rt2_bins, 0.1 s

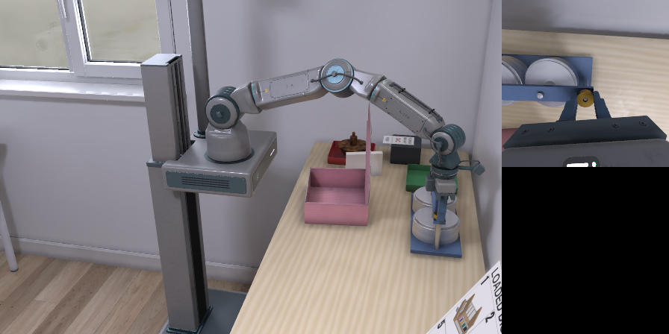R 725 -168 130, 0 0 -100, 15 -99 0, 29. Base. Camera 635 -1628 958, -27 86 -43, 96 27 -5

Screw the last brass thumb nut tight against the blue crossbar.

0 128 128 128 129 128 134 214 128 128 128
